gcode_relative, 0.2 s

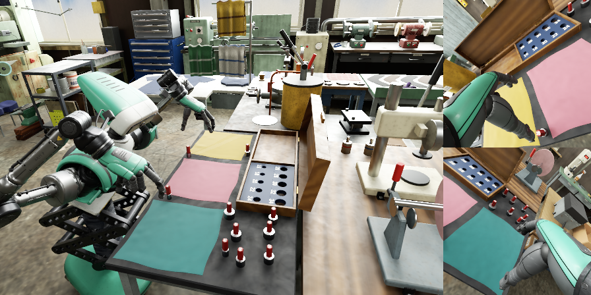R 445 -395 176, 0 6 -100, 100 0 0, 96, tips 15 -12 123, 23 106 124, 6 106 125, -10 40 66, -21 39 60. L 483 56 147, 0 0 -100, -100 0 0, 96, tips 15 12 123, 24 -105 124, 6 -106 125, -10 -41 67, -21 -39 60. Base. Camera 762 -932 606, -16 87 -47, 99 16 -3

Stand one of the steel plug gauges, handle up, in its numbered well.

T1 G91 G1 X-0.5 Y7.8 Z-17.5 A3.1 B0.4 C1.2 S96.0
